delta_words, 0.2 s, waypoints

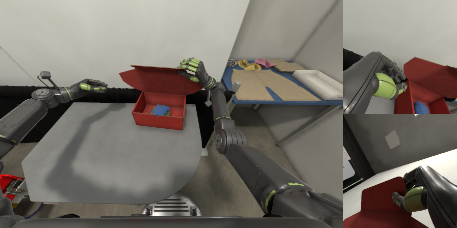R 43 257 505, -95 -7 31, -5 -93 -38, 1, tips 21 44 121, 20 66 125, 4 55 123, -13 60 122, -28 62 109. L -348 349 502, 95 27 18, 19 -1 -98, 3, tips 15 -38 124, 21 -57 125, 4 -56 125, -12 -57 121, -28 -59 109. Base. Head 0 48. Camera 1360, 0 74 67, 100 0 0

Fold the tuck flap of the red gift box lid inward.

R right 1 down 3 near 1 tipaway 1 cw 1 close 1t496509496i500488497m500500500r500497500l500497500 L right 0 tipaway 0 open 1t500500500i500500500m500500500r500499500l500500500 B500500500
